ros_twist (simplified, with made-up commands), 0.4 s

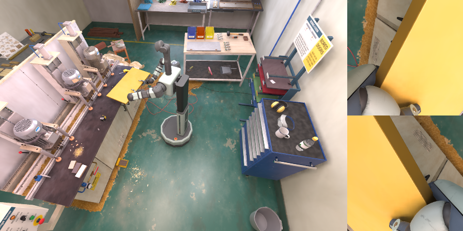R 585 -88 950, 96 18 19, 20 0 -98, 12, tips 14 30 103, 18 54 105, 5 55 104, -11 55 101. L 585 88 947, 97 -17 18, -19 -1 98, 13, tips 13 -29 102, 21 -54 105, 4 -54 104, -10 -53 101. Base. Camera -563 1070 2351, 28 -50 -82, -90 -44 -4

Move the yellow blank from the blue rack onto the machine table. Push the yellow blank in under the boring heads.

right_twist: {linear: {x: 0.000, y: -0.001, z: 0.000}, angular: {x: 0.00, y: 0.00, z: 0.00}}
right_gripper: {position: 0.000}
right_thumb: {thumb_x: 0.000, thumb_y: 0.000, thumb_z: 0.000}
right_index: {index_x: 0.000, index_y: 0.000, index_z: 0.000}
right_middle: {middle_x: 0.000, middle_y: 0.000, middle_z: 0.000}
right_ring: {ring_x: 0.000, ring_y: 0.000, ring_z: 0.000}
left_twist: {linear: {x: -0.001, y: -0.001, z: 0.001}, angular: {x: 0.01, y: -0.01, z: -0.01}}
left_gripper: {position: 0.000}
left_thumb: {thumb_x: 0.000, thumb_y: 0.000, thumb_z: 0.000}
left_index: {index_x: 0.001, index_y: 0.002, index_z: -0.002}
left_middle: {middle_x: 0.000, middle_y: 0.000, middle_z: 0.000}
left_ring: {ring_x: 0.000, ring_y: 0.000, ring_z: 0.000}
cmd_vel: {linear: {x: 0.000, y: 0.018}, angular: {z: 0.125}}
